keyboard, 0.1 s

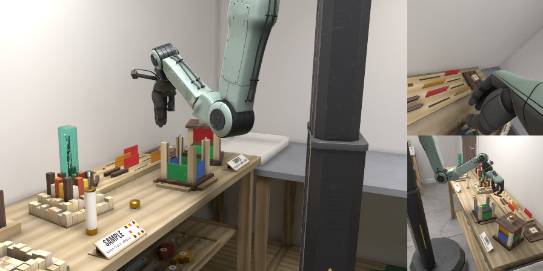R -148 278 1502, 0 100 2, -7 -2 100, 19, tips 20 37 149, 30 75 150, 8 75 150, -13 48 80. Base. Camera 467, 0 21 98, 100 -1 0

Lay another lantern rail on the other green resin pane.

> a15 f5 s1 q4 x1
